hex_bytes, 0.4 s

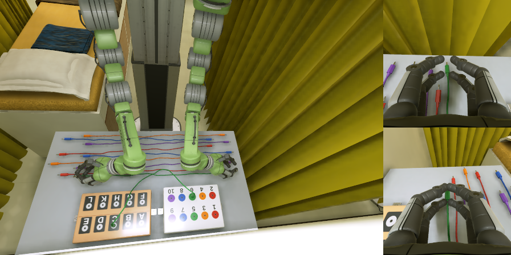R -322 783 222, -86 50 -8, -9 0 100, 0, tips 18 -4 146, 18 6 146, -18 8 147, -18 -8 147. L 319 787 288, 86 50 8, 9 0 -100, 10, tips 18 13 146, 18 -13 147, -18 -13 147, -18 13 147. Base. Camera 851, 14 84 53, 99 -16 0

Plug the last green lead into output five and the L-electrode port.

8028047FF800800800FFF8008287D98007D87CC8007CD7CD8008337C06DC8218F48BC7FF794EE28008008008008147FE800800800800800800800800800
